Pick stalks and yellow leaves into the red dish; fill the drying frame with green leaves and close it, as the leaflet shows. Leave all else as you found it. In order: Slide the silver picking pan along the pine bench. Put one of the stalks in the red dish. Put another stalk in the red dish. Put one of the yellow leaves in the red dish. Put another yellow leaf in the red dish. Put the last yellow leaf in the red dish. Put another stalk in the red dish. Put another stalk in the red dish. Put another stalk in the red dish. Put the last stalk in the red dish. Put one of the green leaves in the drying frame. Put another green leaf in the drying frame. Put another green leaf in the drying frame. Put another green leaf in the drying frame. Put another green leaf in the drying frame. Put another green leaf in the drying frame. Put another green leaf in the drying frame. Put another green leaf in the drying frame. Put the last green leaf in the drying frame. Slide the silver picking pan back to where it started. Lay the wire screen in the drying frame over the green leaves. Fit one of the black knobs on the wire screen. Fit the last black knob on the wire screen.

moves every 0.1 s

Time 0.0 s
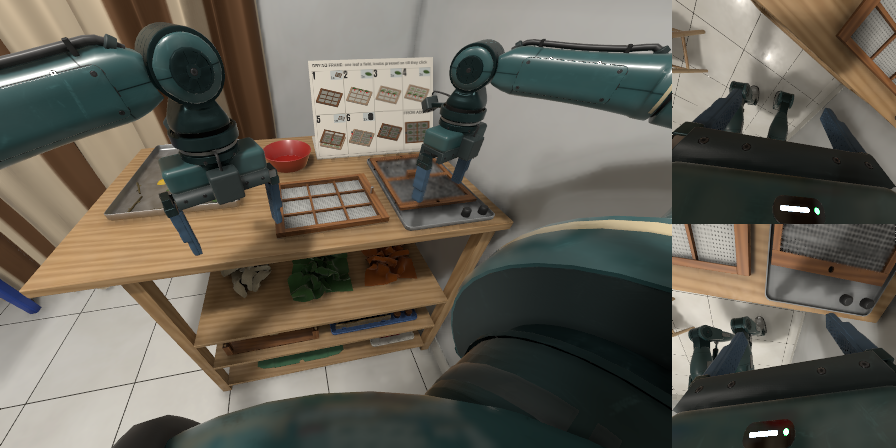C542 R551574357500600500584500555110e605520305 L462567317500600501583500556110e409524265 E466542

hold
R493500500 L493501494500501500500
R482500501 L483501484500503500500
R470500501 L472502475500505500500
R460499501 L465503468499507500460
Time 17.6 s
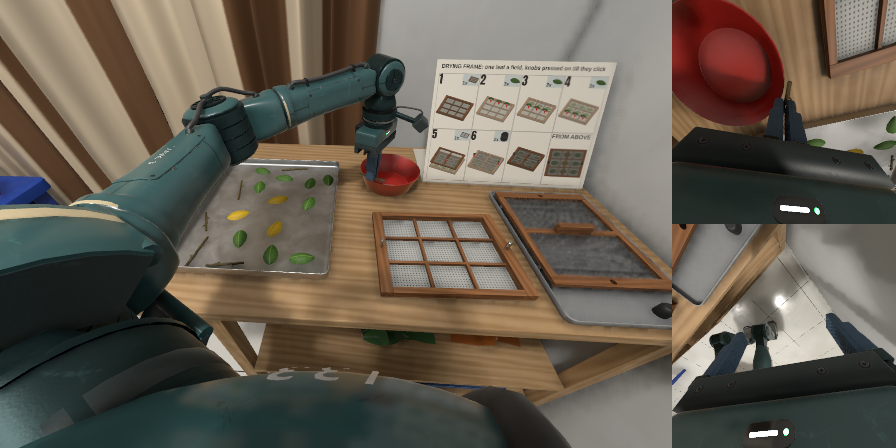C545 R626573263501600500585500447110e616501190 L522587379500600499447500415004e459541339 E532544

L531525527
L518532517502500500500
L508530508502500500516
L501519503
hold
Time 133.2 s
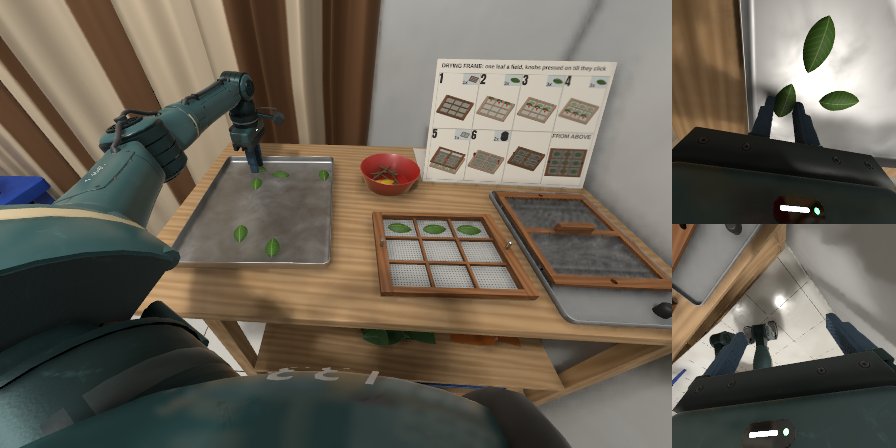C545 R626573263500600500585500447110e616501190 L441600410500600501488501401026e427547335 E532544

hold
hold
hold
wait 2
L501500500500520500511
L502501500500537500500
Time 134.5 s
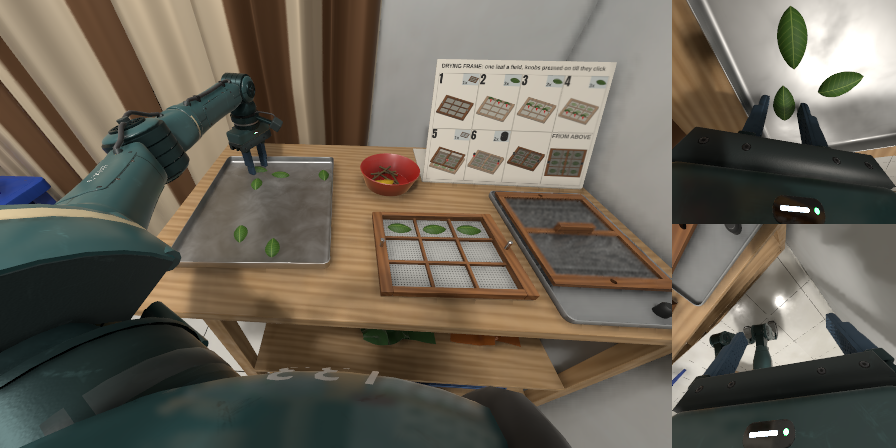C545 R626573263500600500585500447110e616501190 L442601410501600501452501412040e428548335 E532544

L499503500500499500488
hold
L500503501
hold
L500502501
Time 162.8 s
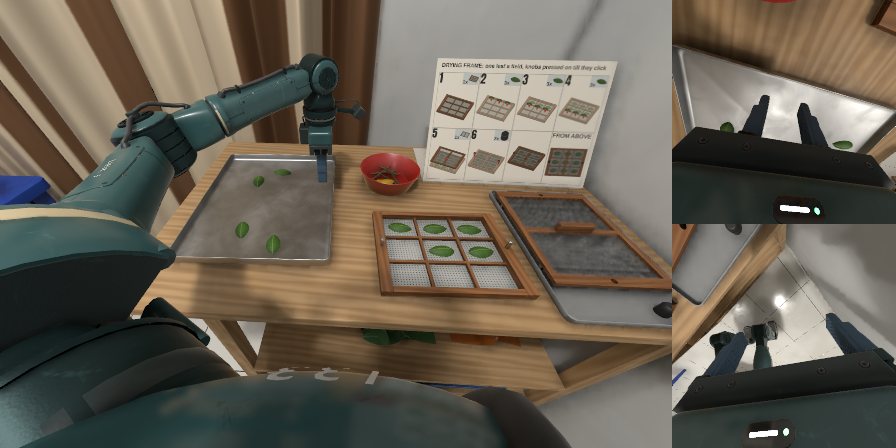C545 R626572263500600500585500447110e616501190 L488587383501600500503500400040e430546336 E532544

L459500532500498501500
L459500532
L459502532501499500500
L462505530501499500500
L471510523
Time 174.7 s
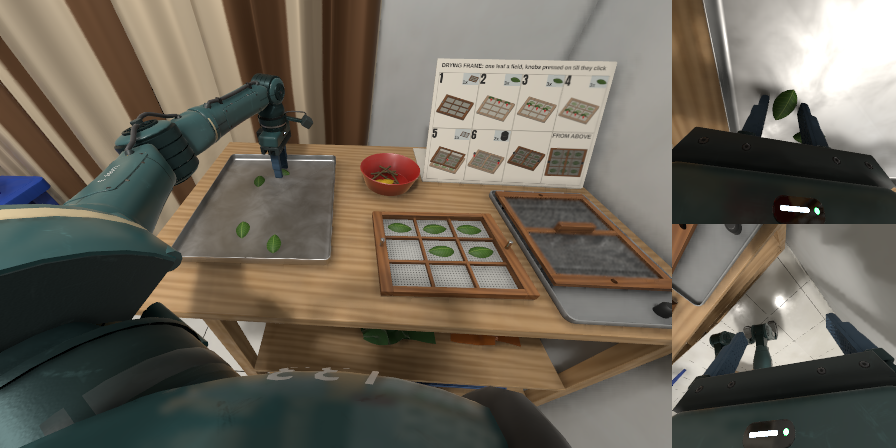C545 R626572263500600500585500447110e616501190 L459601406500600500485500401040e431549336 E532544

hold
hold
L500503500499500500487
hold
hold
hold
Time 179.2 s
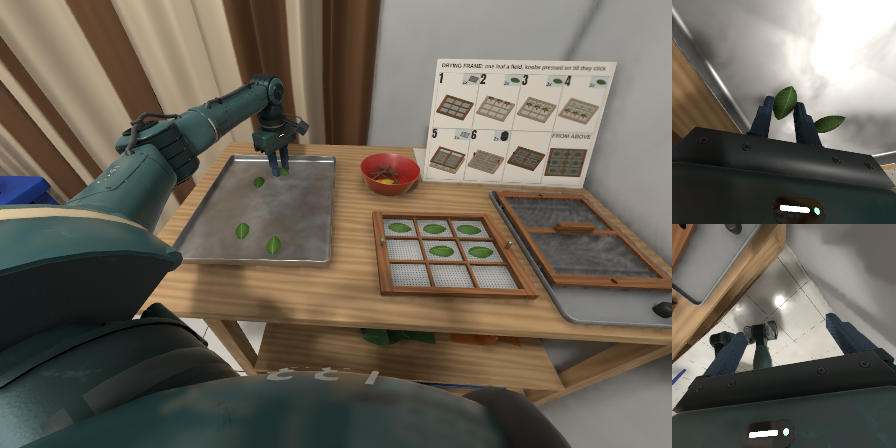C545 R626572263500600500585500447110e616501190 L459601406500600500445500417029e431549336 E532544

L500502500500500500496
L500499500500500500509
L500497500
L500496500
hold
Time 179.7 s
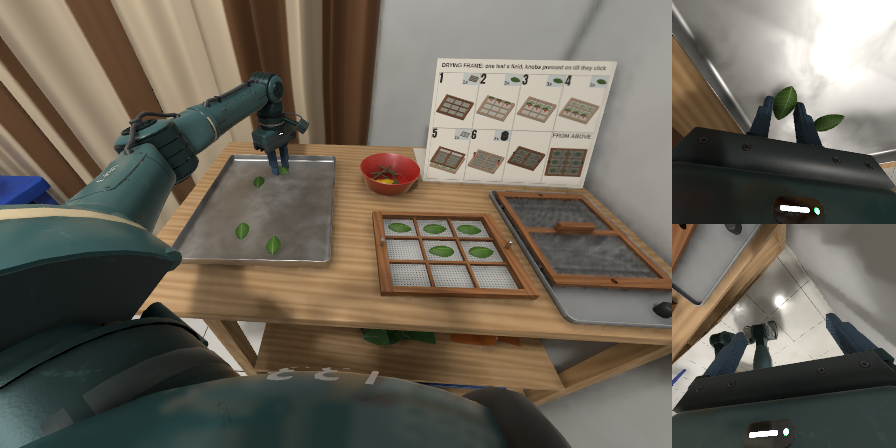C545 R626572263500600500585500447110e616501190 L459600406500600500445500417029e431549336 E532544

hold
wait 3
L501487499500499500505
L505474496
L515471485500497500500
L526477474500494500500
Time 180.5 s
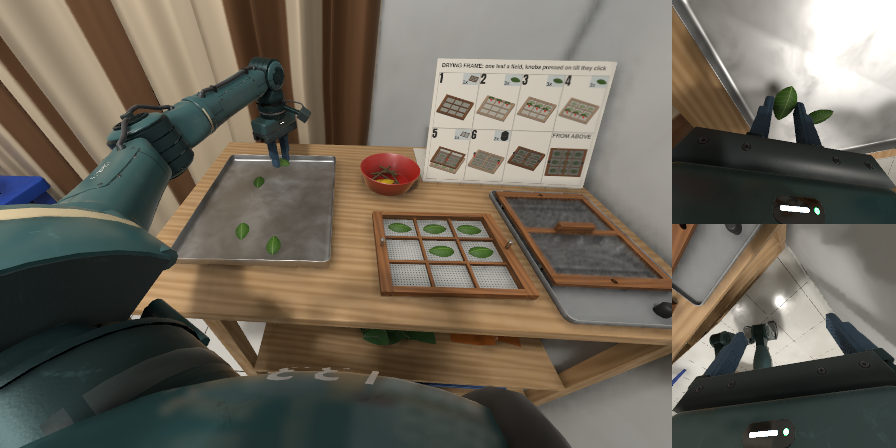C545 R626572263500600500585500447110e616501190 L462591403500600500447500415028e429546336 E532544

L532486467500493500500
L535494464499492500500
L536499462499491500500e497503499
L537500462499491500500e499502499
L537500462499490500500e504503501
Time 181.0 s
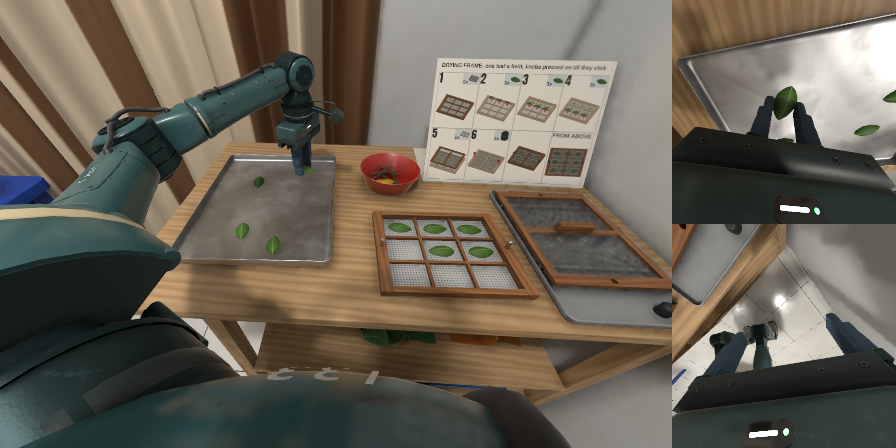C545 R626572263500600500585500447110e616501190 L480587385500600501460501408028e425547335 E532544

L538501462499490500500e509503503
L537501463499490500500e511505503
L537501462499489499500
L536501463499489500500
L536500463499490500500
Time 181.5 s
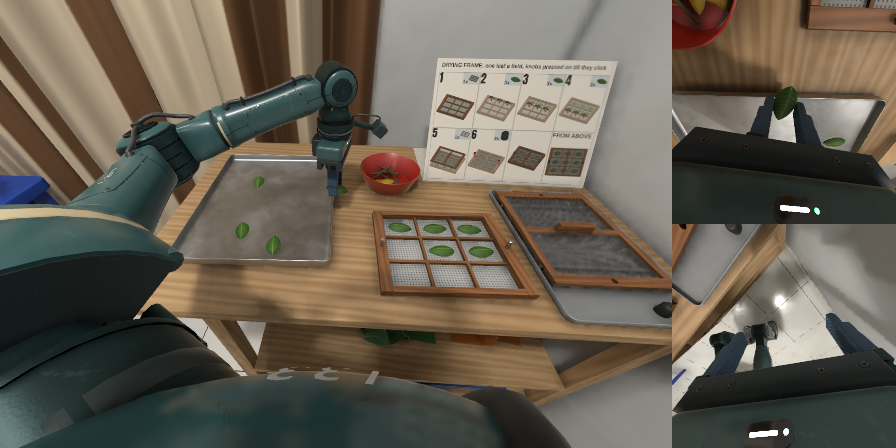C545 R626572263500600500585500447110e616501190 L498587366500600501477501403028e432550336 E532544

L536500463500490500500e523502505
L536500463500490500500e522494505
L536500464500491500500e527493505
L536501463499492500500
L535503464499493500500e531499502
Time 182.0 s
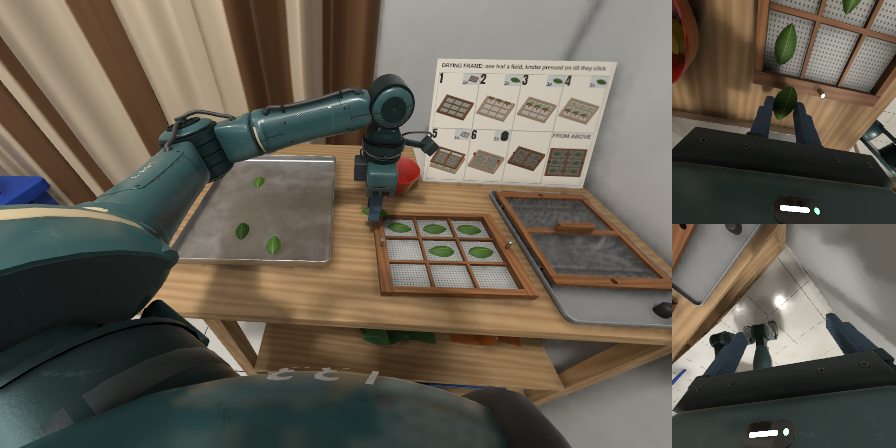C545 R626572263501600500585500447110e616501190 L518587346499600501495501400028e446549339 E532544

L533505466500493500500e528492502
L526510474500495499500
L516513483500497499500
L507509492
hold
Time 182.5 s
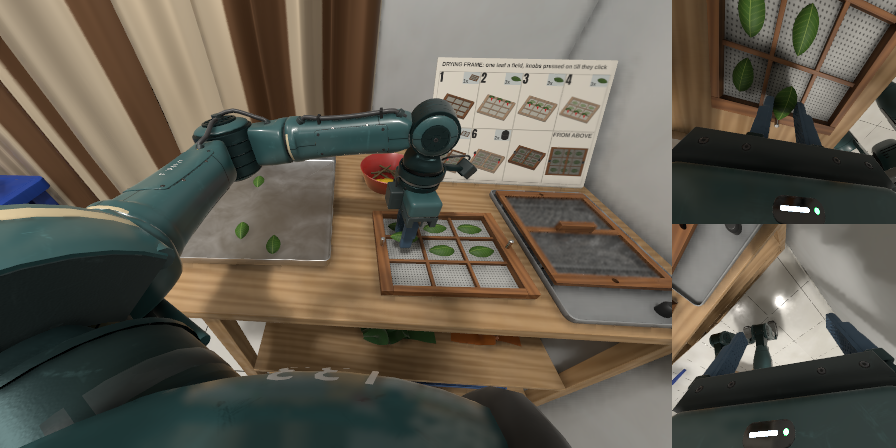C545 R626572263501600500585500447110e616501190 L531591332500600500504500400028e457548339 E532544

L500501500
hold
hold
hold
L501507501
L501514501
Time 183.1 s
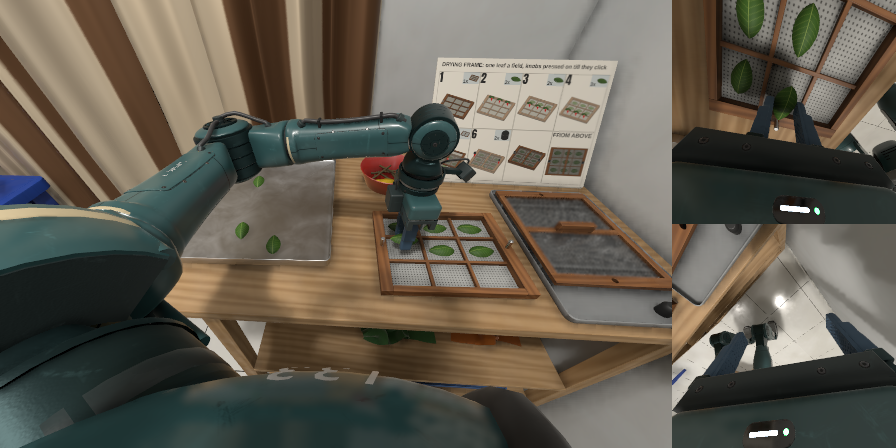C545 R626572263500600500585500447110e616501190 L531594332500600500504500400028e457549339 E532544

L501515501
L500511500
L500508500
L500506500500500500510
L500503500500500500506
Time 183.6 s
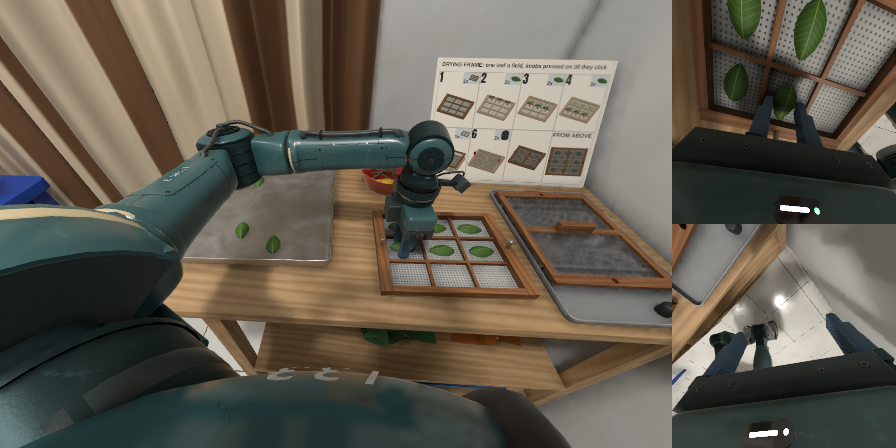C545 R626572263500600500585500447110e616501190 L532599332500600500504500400034e457552339 E532544

hold
hold
hold
hold
L499488500500501500500
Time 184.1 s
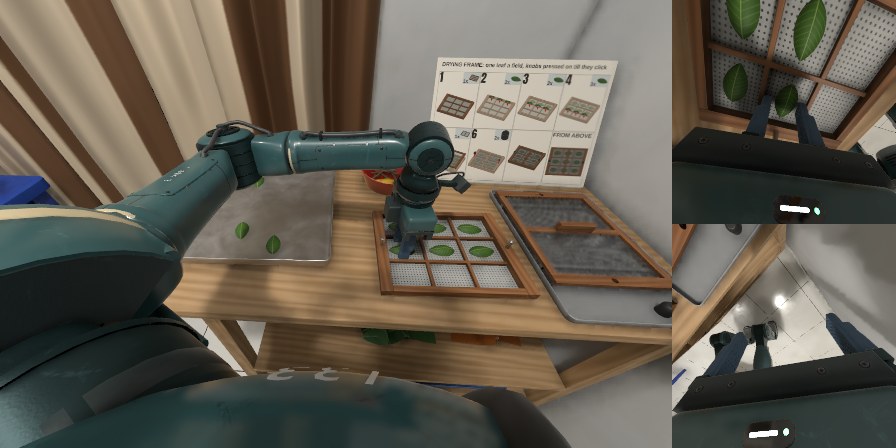C545 R626572263500600500585500447110e616501190 L531599332500600500504500400034e457552339 E532544

L495476501500504500500
L481472502500510500500
L465477502500516500506
L456486502499522500500
L452493503499526501500
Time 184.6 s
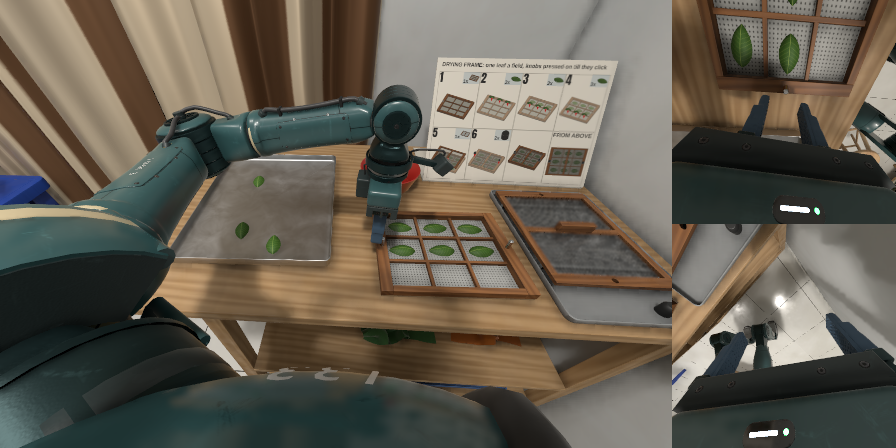C545 R626572263500600500585500447110e616501190 L516587333500600500476500403040e444547339 E532544

L452498503499528501500
L451500502500529500500e449495487
L451500502500530500500
L452499503499530500500
L452501503499529500500
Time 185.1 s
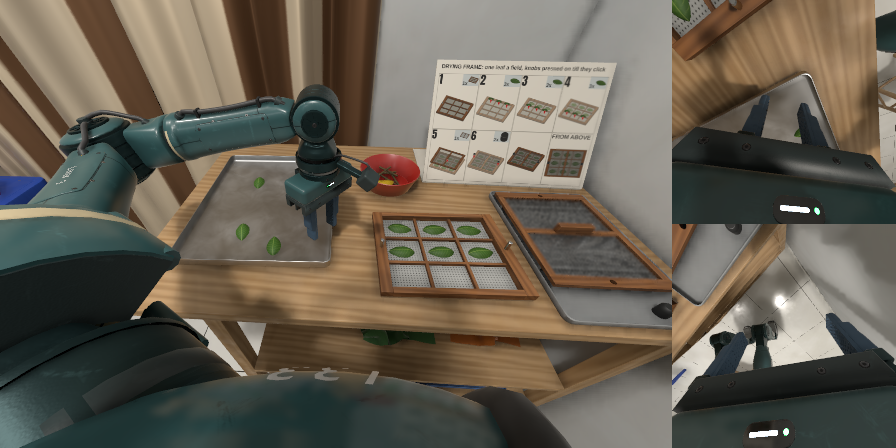C545 R626573263500600500585500447110e616501190 L489588335500600500429500430040e418546331 E532544

L451501503500527500500
L452502503500525500500
L456505503500521500500
L466510502500515500500
L477514501500509501500
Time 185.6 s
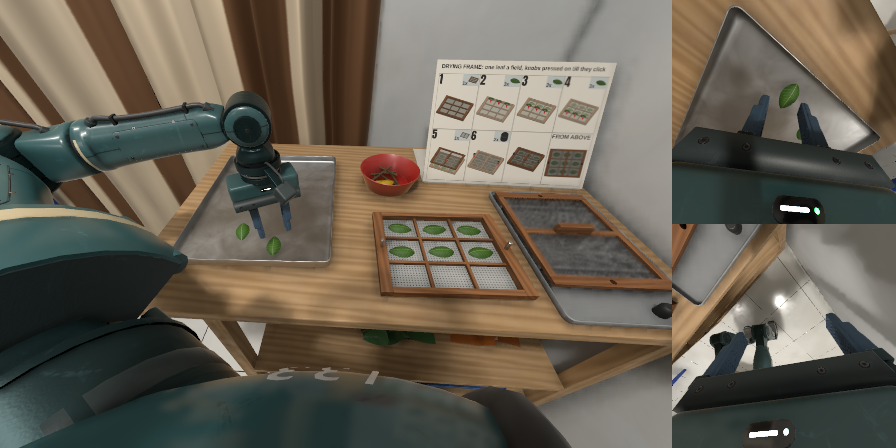C545 R626573263500600500585500447110e616501190 L467591336500600500408501461040e396542315 E532544

L489510501500504501500
hold
hold
hold
L501512500500501499500
L502523500
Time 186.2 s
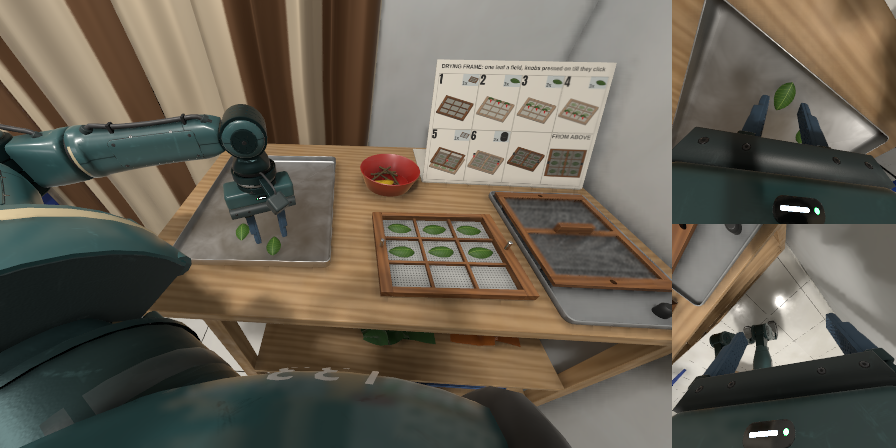C545 R626573263500600500585500447110e616501190 L465595337500600500407500463040e394542313 E532544

L501521499
L500512499
L500506500
L500505500
hold
hold
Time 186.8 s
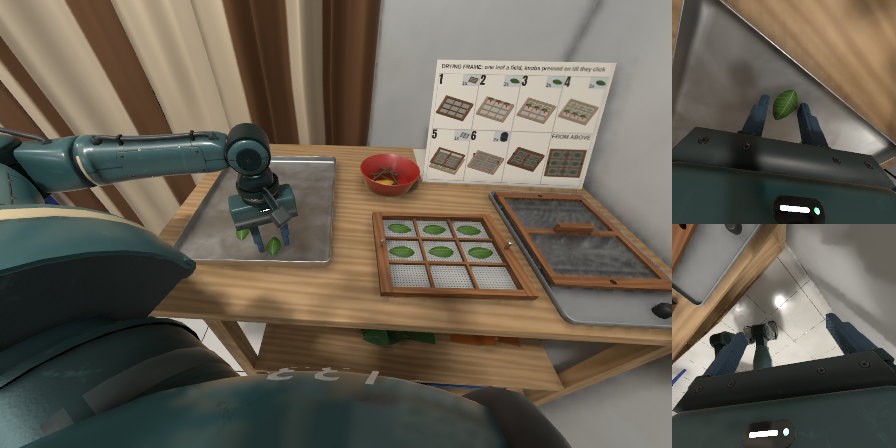C545 R626573263500600500585500447110e616501190 L466601337500600501407501464040e394543313 E532544

hold
L500503500500500500488
hold
hold
L500503500499500500497
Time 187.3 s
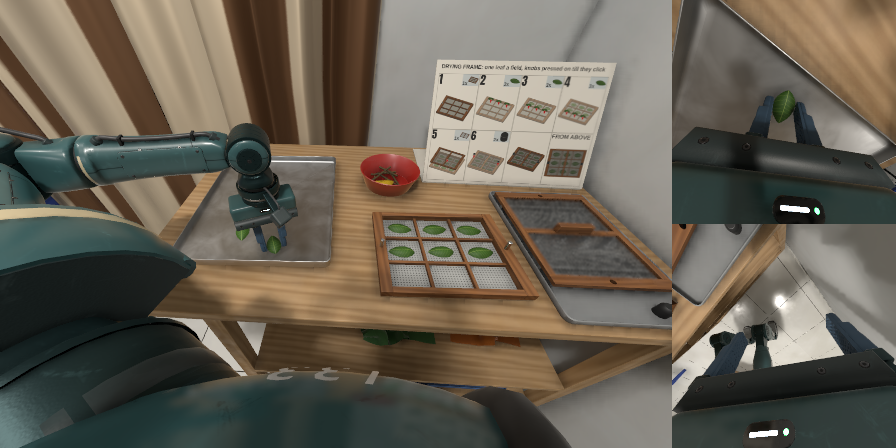C545 R626573263500600500585500447110e616501190 L466601337500600501407500464029e394543313 E532544

hold
hold
L500502500500500500496
L500500500500500500509
L500497500
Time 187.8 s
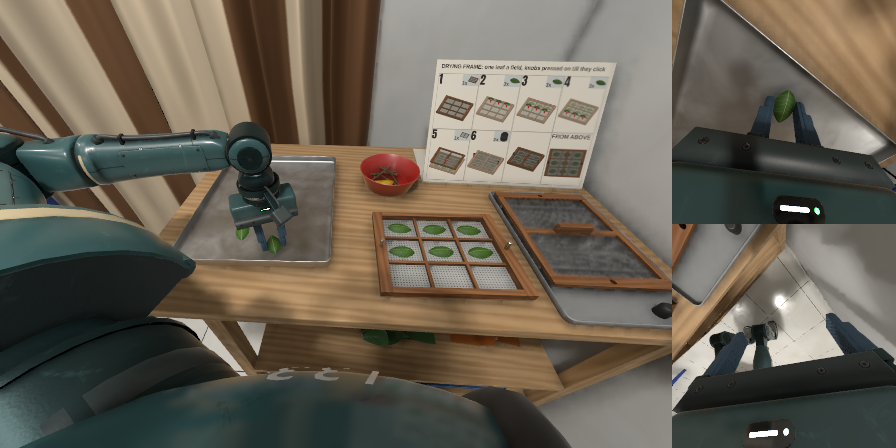C545 R626573263500600500585500447110e616501190 L466601337500600500407500464028e394543314 E532544

hold
hold
hold
L499500502500516500513
L498500503500529499500
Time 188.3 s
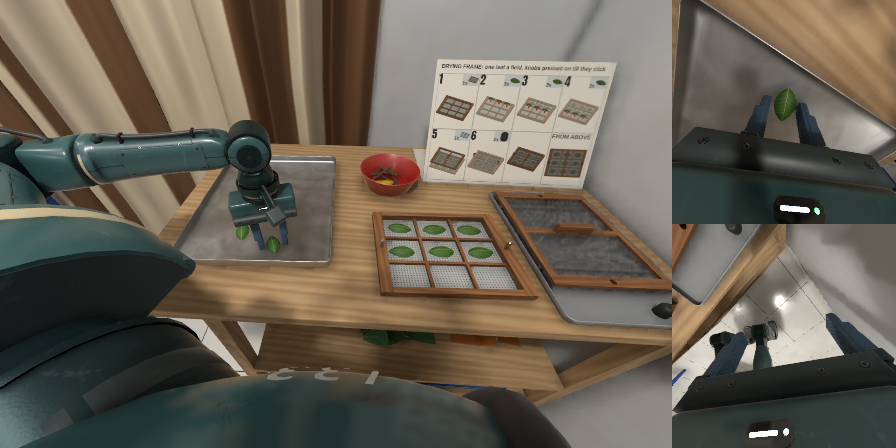C545 R626573263500600500585500447110e616501190 L466600337500600500404500472036e394543313 E532544

L498503502500521499500
L499505500500507500500
L500504500
hold
hold
L500502500500500500488
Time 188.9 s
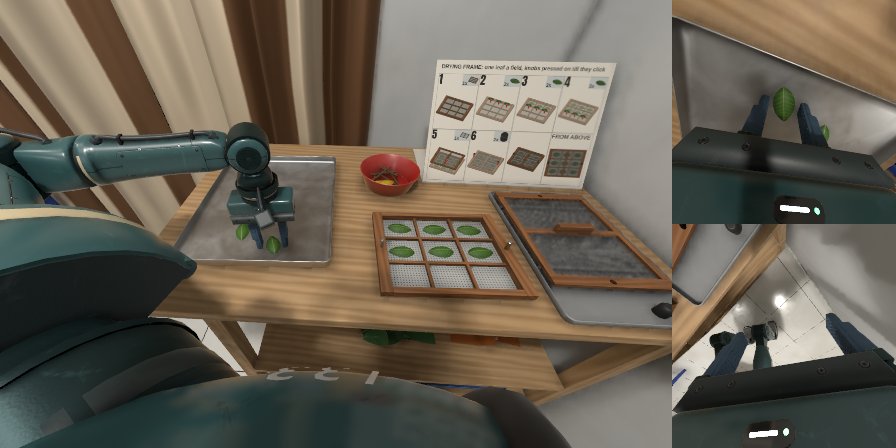C545 R626573263500600500585500447110e616501190 L465601337500600500400500491040e394543313 E532544

hold
L500499500
L500496500499500500497
hold
hold
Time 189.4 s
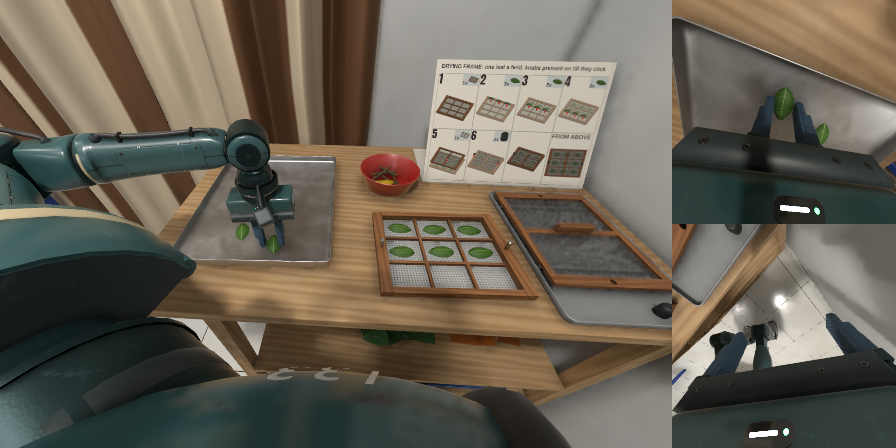C545 R626573263500600500585500447110e616501190 L465600337500600500400500491027e394543313 E532544

hold
hold
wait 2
L501500501500483500513
L502501501500470500500
L501504501500477500500
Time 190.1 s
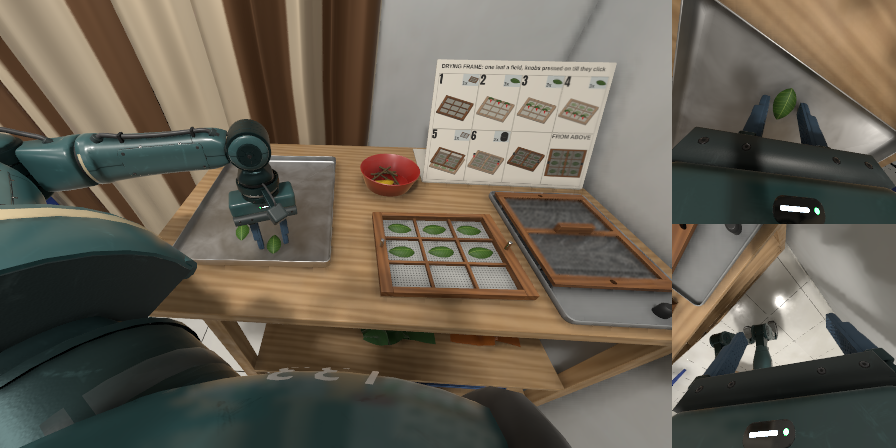C545 R626573263500600500585500447110e616501190 L466600338500600500406500465040e394543313 E532544

L500505501
L500504500
L500503500500500500488
L500503500500500500500
hold
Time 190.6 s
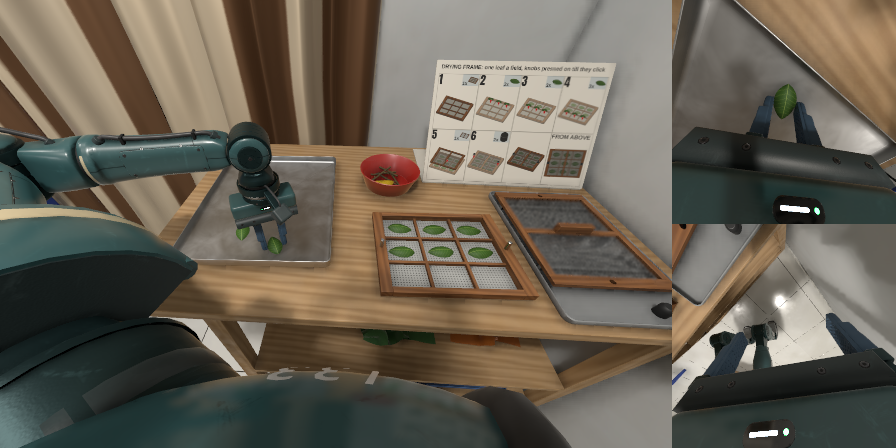C545 R626573263500600500585500447110e616501190 L466601338500600500408501462029e394543314 E532544

hold
L500502500
L500499500
L500497500
L500496500
hold
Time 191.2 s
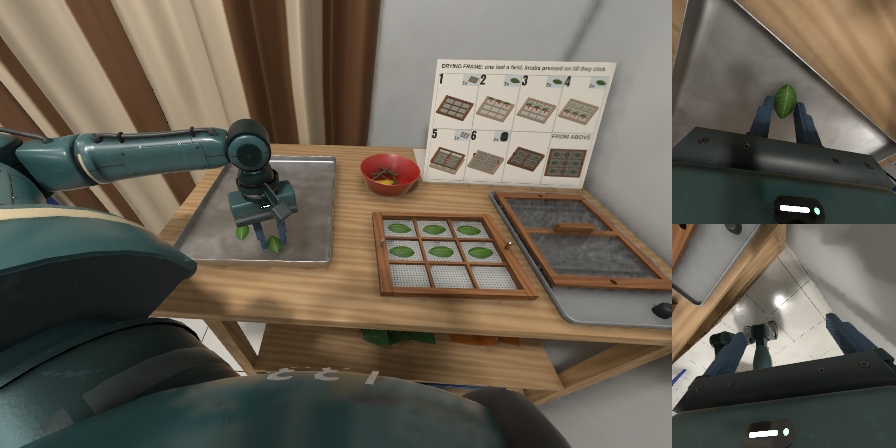C545 R626573263500600500585500447110e616501190 L466600338500600500407500462029e394543313 E532544

hold
hold
L502487500500499500495
L507474499500497500500
L522471495500494500500
L538477492500491501500
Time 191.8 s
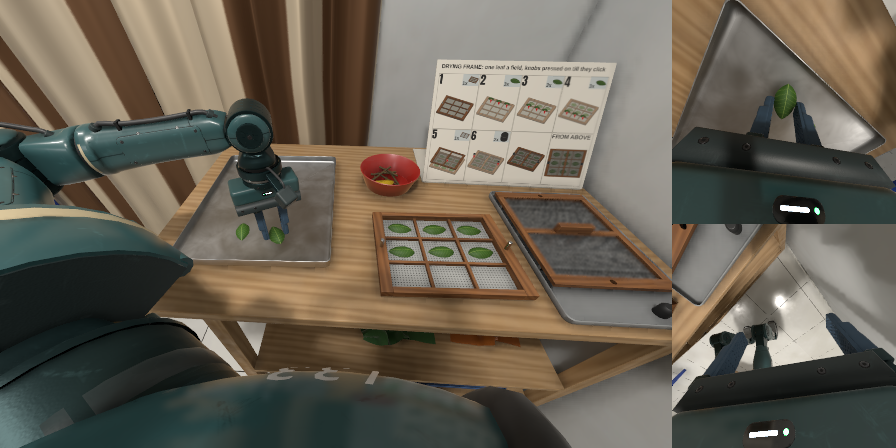C545 R626573263501600500585500447110e616501190 L470592337501600500409501458028e397543317 E532544

L548486490500488501500
L551495490500486500500e547508533
L552499489500485500500
L551500489500483500500
L552500489500482500500
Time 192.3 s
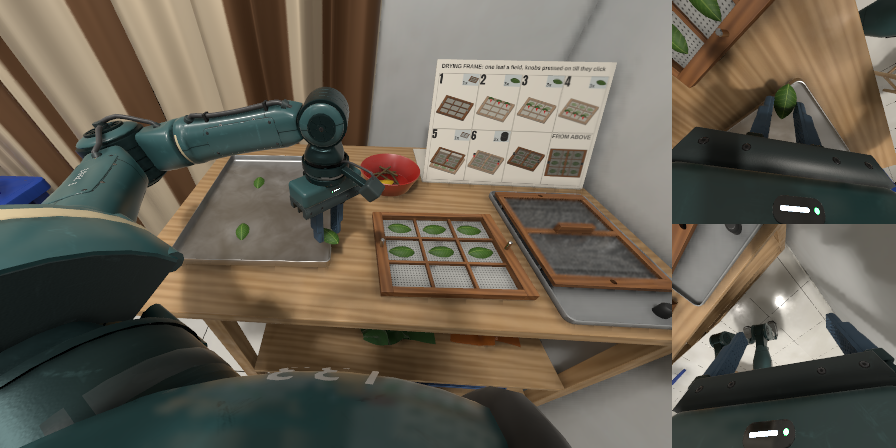C545 R626573263501600500585500447110e616501190 L494588332500600500422500438028e424548334 E532544

L552500489500482500500
L551501489500482500500e554501511
L551501489501481499500e550489508
L552500490501481499500e551488504
L539499492500486500500
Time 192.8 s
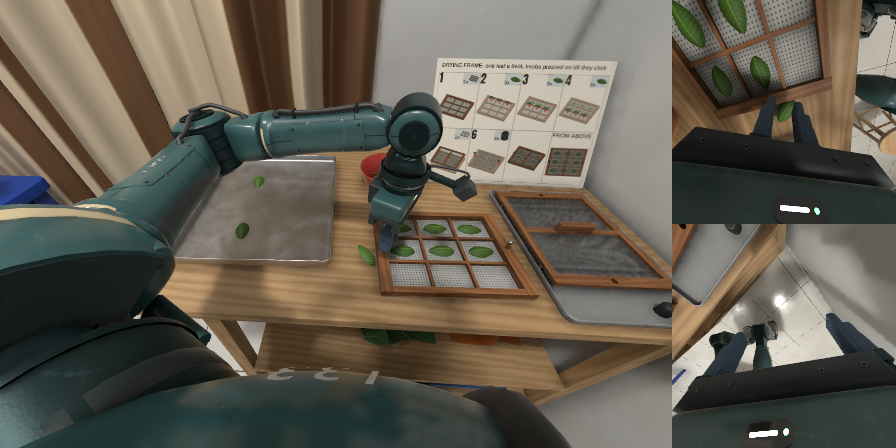C545 R626572263501600500585500447110e616501190 L525587325500600500451500413024e453546340 E532544

L519500496
L503501500500498499500
hold
hold
L490500503500489500516
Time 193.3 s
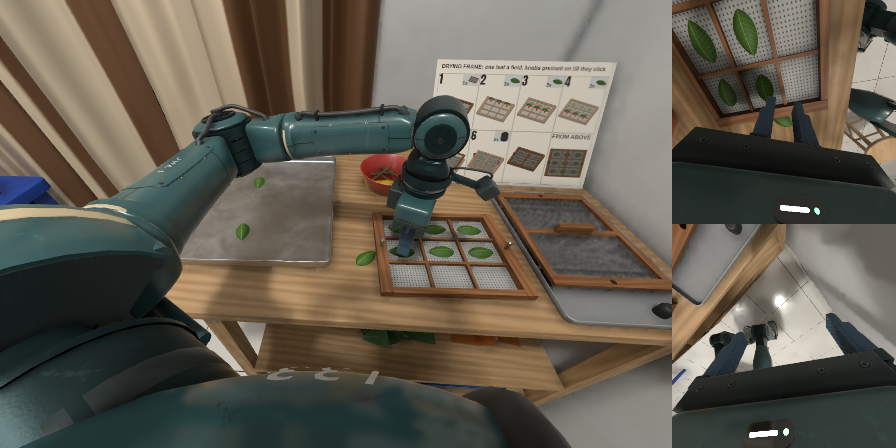C545 R626573263500600500585500447110e616501190 L530588324500600500456500410024e458547339 E532544

L480500505500477500500
L476501506500470500500
L478502506500467500500
L479503505500466501500
L480506505500467501500
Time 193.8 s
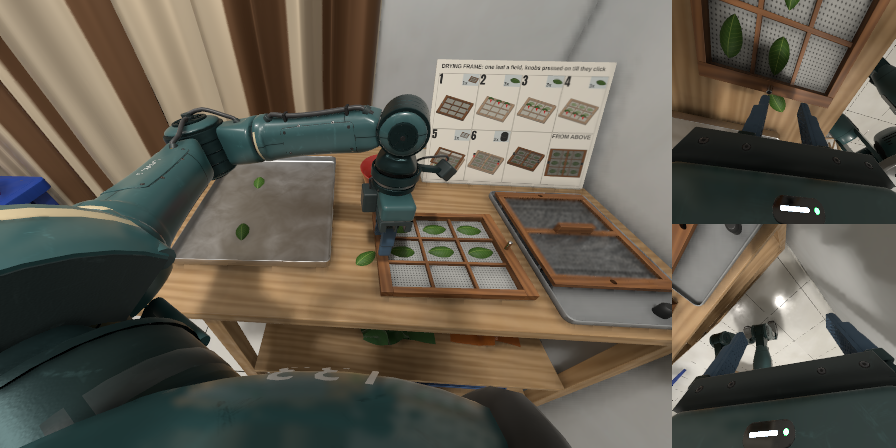C545 R626573263500600500585500447110e616501190 L519589327500600500509500400040e446548339 E532544

L482511504500472500500
L486515504500477500500
L492511502500487500500
L497504501500496500500
hold
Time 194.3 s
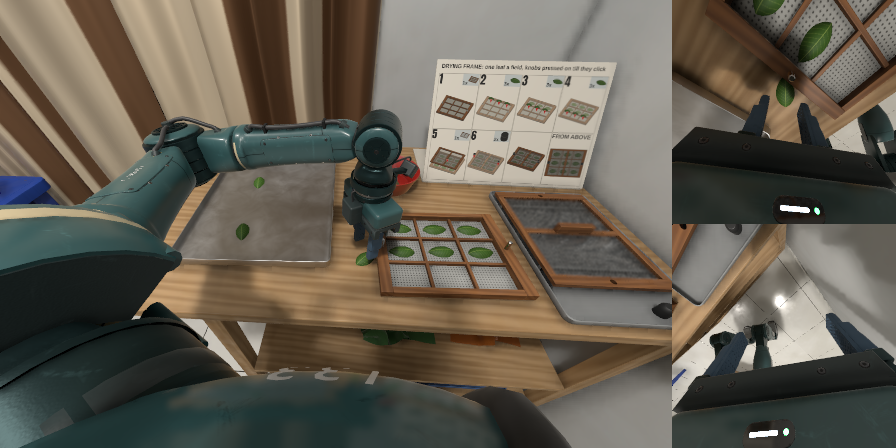C545 R626573263500600500585500447110e616501190 L513594329500600500541500409040e439550338 E532544

hold
L501512499500500501497
L501523498
L500522499
L500512500e498500500
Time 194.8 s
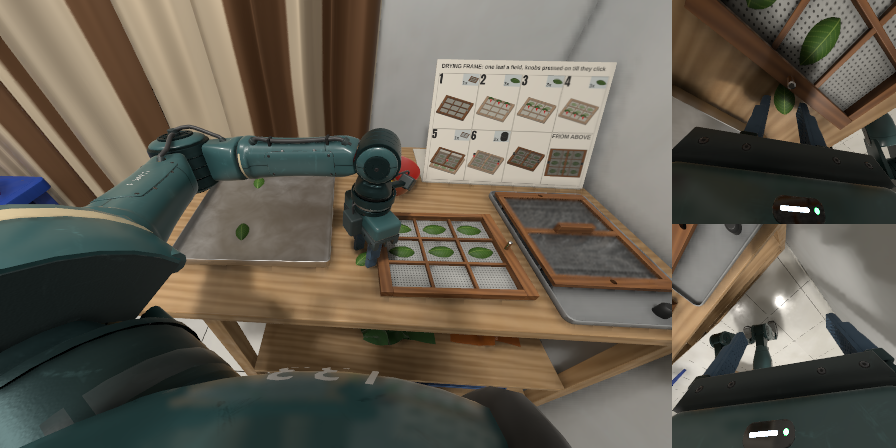C545 R626573263500600500585500447110e616501190 L513600328499600500542500409037e439553337 E532544

L500507500e499499500
L500504500
L500503500
hold
L500503500500500500500
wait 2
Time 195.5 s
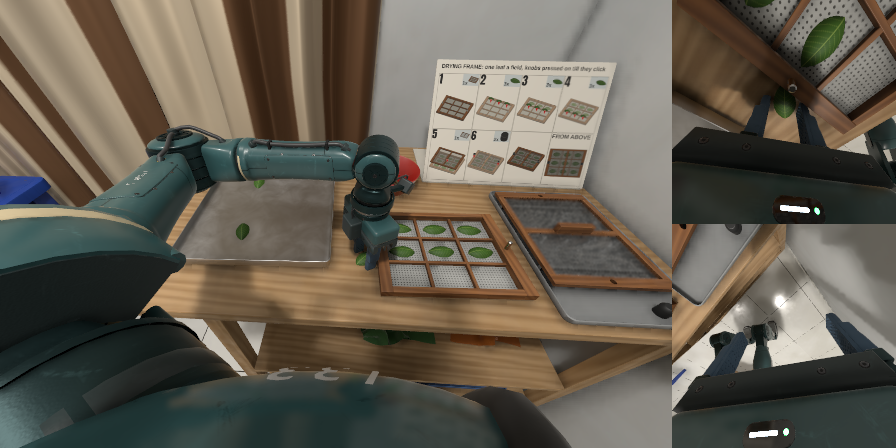C545 R626573263500600500585500447110e616501190 L513602328500600500542500409037e438553337 E532544

hold
L500503500499500500491
hold
hold
hold
hold
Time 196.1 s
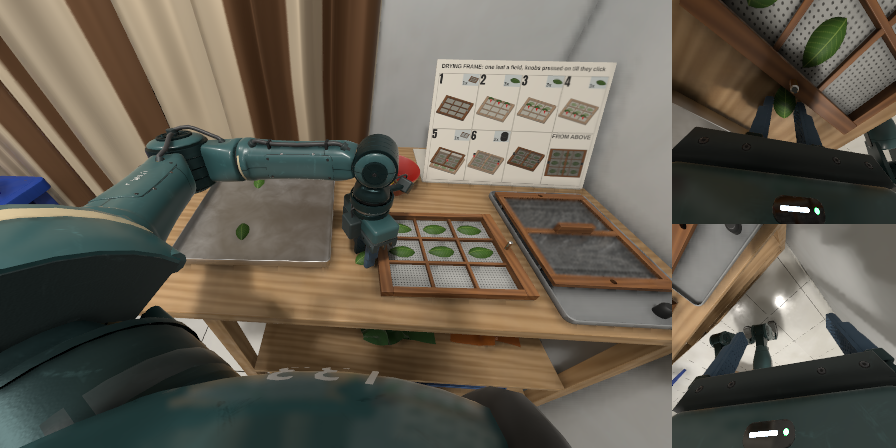C545 R626573263500600500585500447110e616501190 L513602329500600500542500409029e438553337 E532544

L500500499500501500497
L500497499
L500497498499500500496
hold
hold
hold
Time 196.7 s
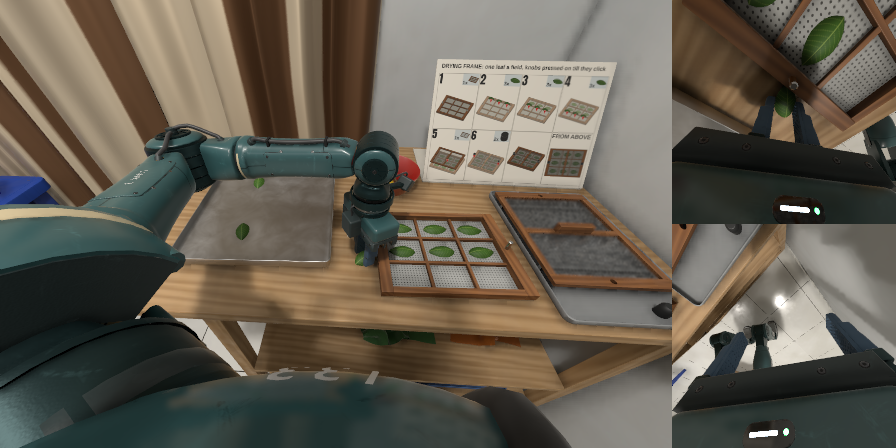C545 R626573263500600500585500447110e616501190 L513601328500600500542500409026e438553337 E532544

hold
L500500500500500500503
hold
hold
hold
hold
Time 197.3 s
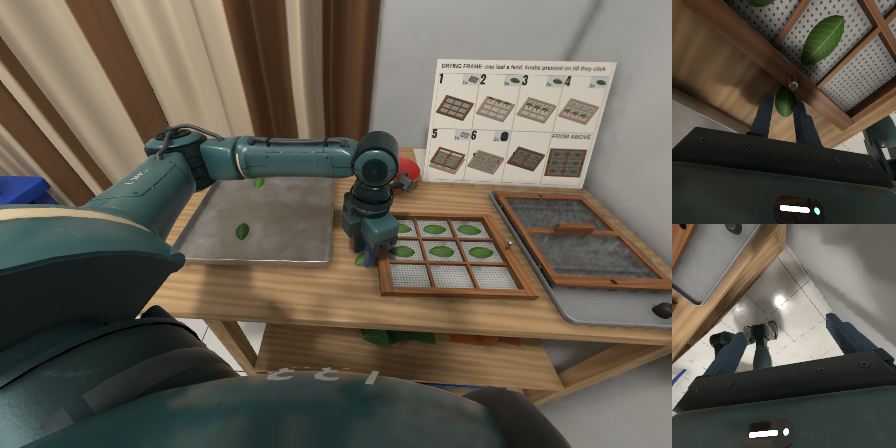C545 R626573263500600500585500447110e616501190 L513601328500600500542500409029e438553337 E532544

L500500499500503500511
L500501498501506500500
L500504498
L500506499500502500500
L500504500
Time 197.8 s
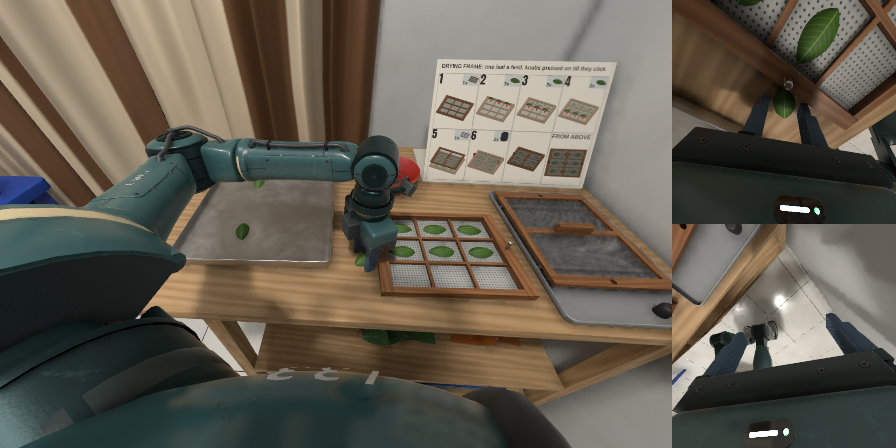C545 R626573263500600500585500447110e616501190 L513602328500600500536500407040e438553337 E532544

hold
hold
hold
L500502500500499500488
hold
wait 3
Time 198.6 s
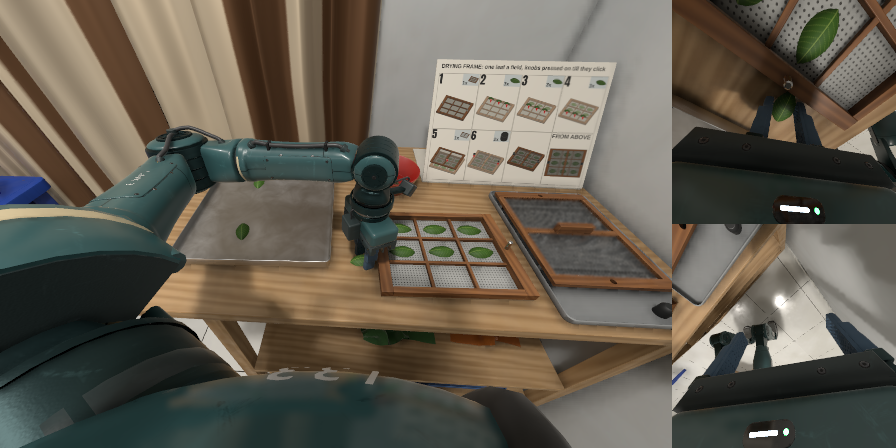C545 R626573263500600500585500447110e616501190 L513602328500600501537500407029e438553337 E532544

L500499501
L500496501
hold
hold
hold
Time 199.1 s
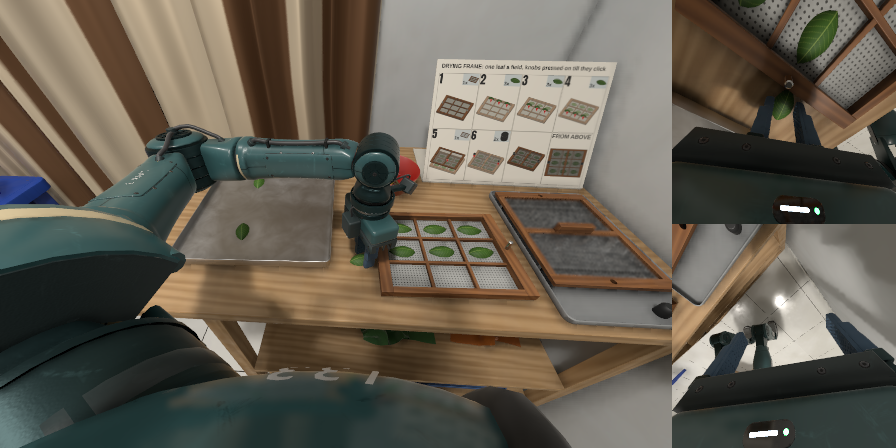C545 R626573263500600500585500447110e616501190 L513601328500600500537500407028e438553337 E532544

L498500500500494500512
L496500500500488500500
L497503500500491500500
L499505500
L500504500500499500500
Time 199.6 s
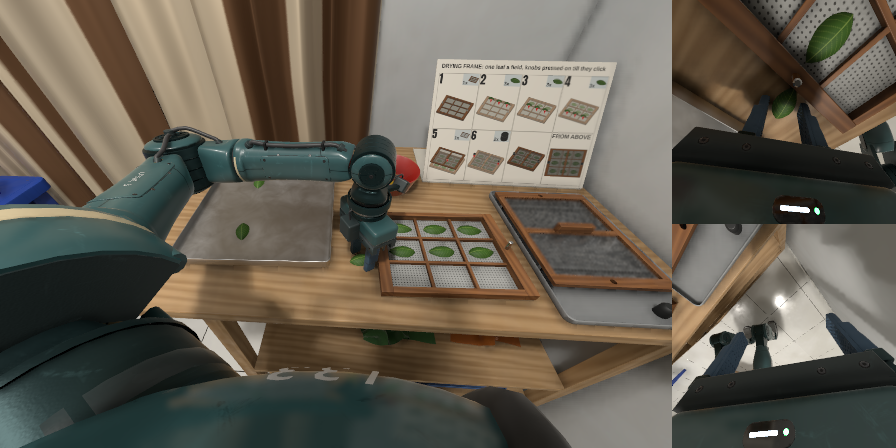C545 R626573263500600500585500447110e616501190 L512602328500600500547500412040e437553337 E532544

hold
L500502500500500500488
hold
hold
hold
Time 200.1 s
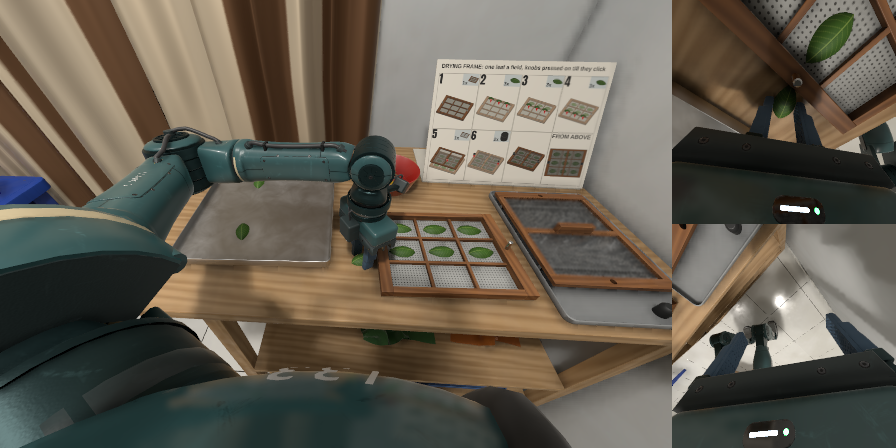C545 R626573263500600500585500447110e616501190 L512602328500600501547500412029e437554337 E532544

L500500500
L500497500
L500496500
hold
L500499501
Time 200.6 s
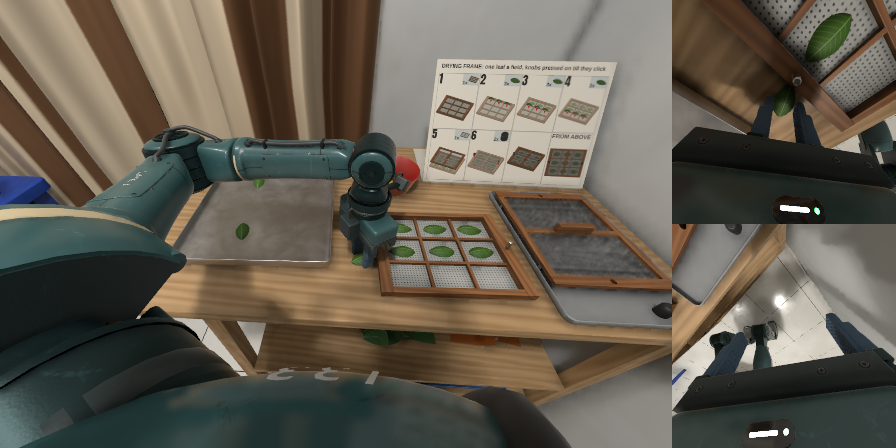C545 R626573263500600500585500447110e616501190 L512601328500600500547500412028e437553337 E532544

hold
hold
hold
L501500501500520500512
L502501502500537500500
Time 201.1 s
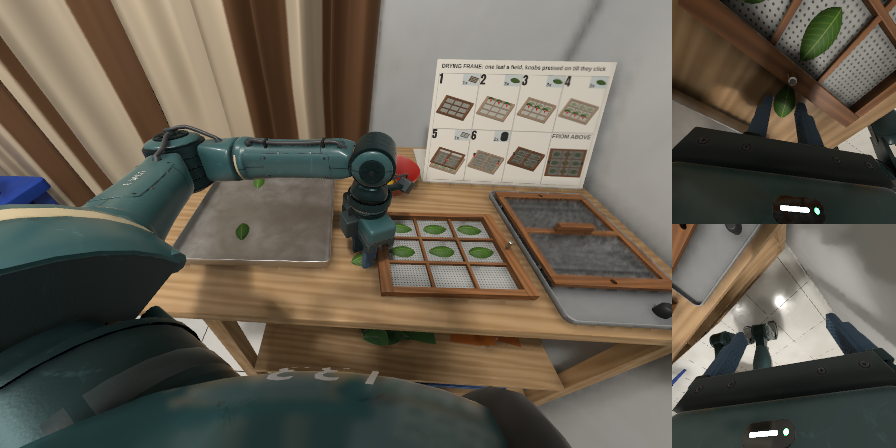C545 R626573263500600500585500447110e616501190 L512601328500600500529500404037e437553337 E532544

L502504501500528500500
L501506500500510500500
hold
hold
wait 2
L500502500500500500488
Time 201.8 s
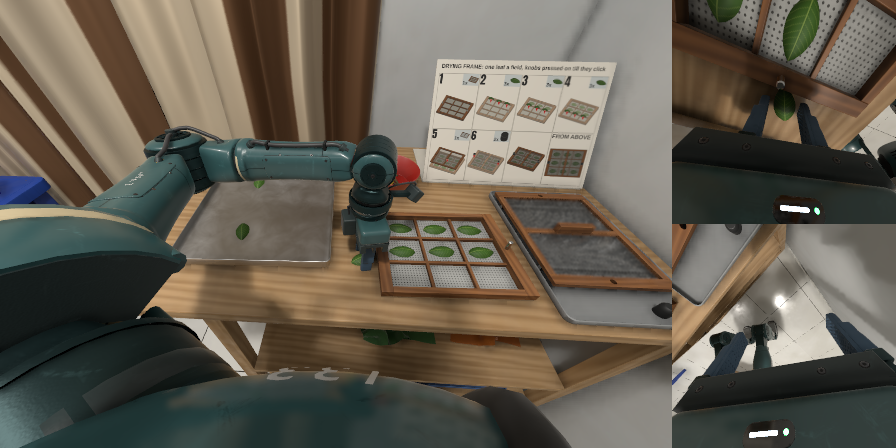C545 R626573263500600500585500447110e616501190 L512602328500600501513501401040e438553337 E532544

hold
hold
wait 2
L499499500
L499496500
L500496500
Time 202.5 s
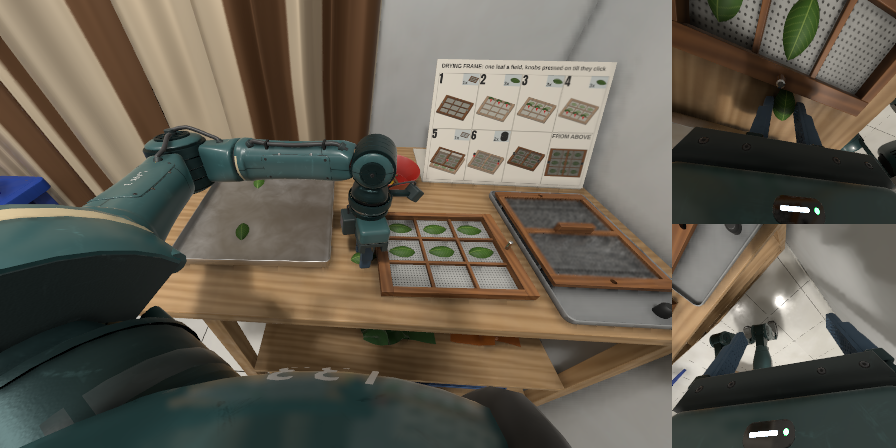C545 R626573263500600500585500447110e616501190 L512601328500600500512500401029e437553337 E532544

hold
hold
L502486500
L506472499500501500500
L520468496500502500500
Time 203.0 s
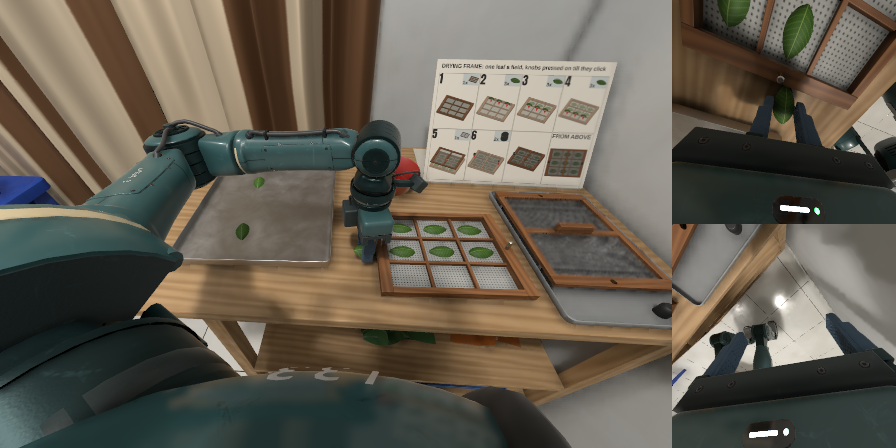C545 R626573263500600500585500447110e616501190 L513595328500600501512501401029e439551338 E532544

L535473492500503501500
L546484490500505501500e549490504
L539495491500504500500
L519500496
hold
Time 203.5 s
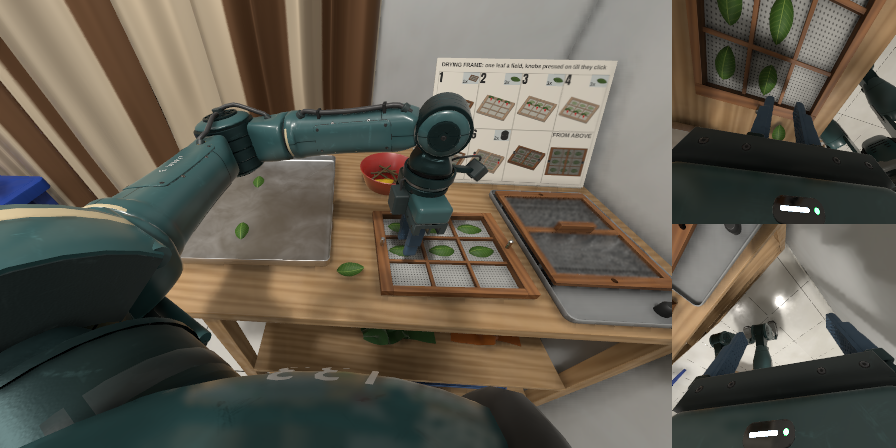C545 R626572263500600500585500447110e615501190 L530587324499600500506500400028e458546339 E532544

hold
hold
R500500500 L500500500
hold
L495500499500500500512
